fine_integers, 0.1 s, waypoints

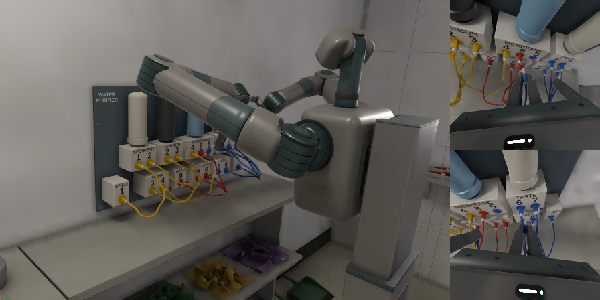R 572 -186 240, 61 2 -79, -22 -96 -20, 12. L 568 -57 259, 50 -24 -83, 20 -91 38, 14. Camera -341 969 590, 63 -74 -25, -75 -66 6
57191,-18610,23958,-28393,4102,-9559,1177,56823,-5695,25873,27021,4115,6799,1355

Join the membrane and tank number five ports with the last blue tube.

58874,-14440,18958,-28114,1809,-9222,43,60318,-6594,24873,26569,1952,6266,0
